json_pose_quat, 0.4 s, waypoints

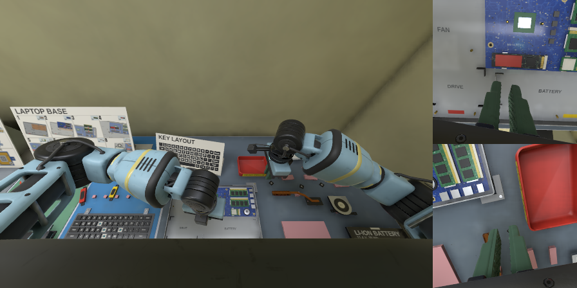R 432 -194 93, 0 0 -100, 100 0 0, 12. L 296 33 66, 0 -1 -100, -18 -98 1, 12. Base. Head 0 50. Camera 170 1 587, 64 0 -77, 0 -100 0
{"right": {"position": [0.432, -0.194, 0.093], "rotation": [0.001, 0.706, 0.708, -0.002], "gripper": 0.012}, "left": {"position": [0.296, 0.033, 0.066], "rotation": [0.003, 0.996, -0.092, -0.002], "gripper": 0.012}, "base": [0.000, 0.000, 0.000], "head": [-0.001, 0.879]}

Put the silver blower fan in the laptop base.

{"right": {"position": [0.433, -0.195, 0.092], "rotation": [0.000, 0.706, 0.708, -0.002]}, "left": {"position": [0.297, 0.032, 0.066], "rotation": [0.002, 0.996, -0.092, -0.001]}, "base": [-0.005, 0.033, 0.001], "head": [0.000, 0.878]}
